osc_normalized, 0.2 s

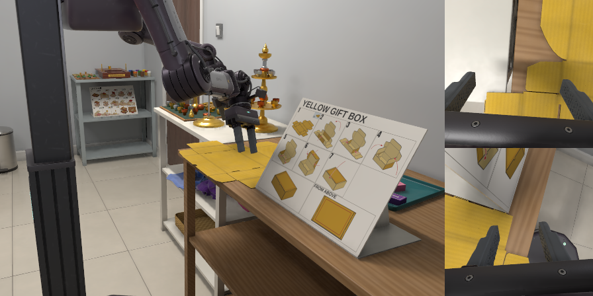R 422 -142 115, -7 -50 -86, -90 -34 27, 51. L 586 281 100, 34 0 -94, 0 -100 0, 110. Base. Camera -160 -1137 456, 43 86 -28, 90 -44 2

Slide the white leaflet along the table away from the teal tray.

[0.139, -0.015, -0.031, -0.032, 0.128, -0.189, 0.45, 0.000, 0.000, 0.000, 0.000, 0.000, 0.000, -1.00, 0.000, 0.000, 0.000]
